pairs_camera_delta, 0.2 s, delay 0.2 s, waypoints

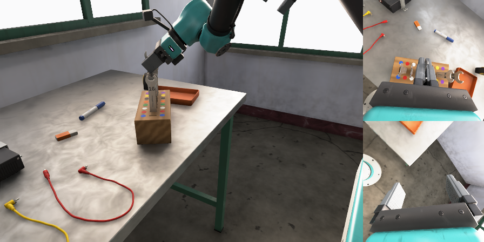R 338 -433 894, -49 70 52, -40 -71 57, 94. L -94 -160 701, -75 60 28, -5 -47 88, 2. Camera 393, -2 -88 -47

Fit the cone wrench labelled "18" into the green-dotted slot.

R: position x=+0 y=+0 z=+0 rotation rx=+0.0 ry=-0.5 rz=-0.4 | L: position x=+0 y=+7 z=+3 rotation rx=-0.1 ry=-0.1 rz=+0.1 grip=-1
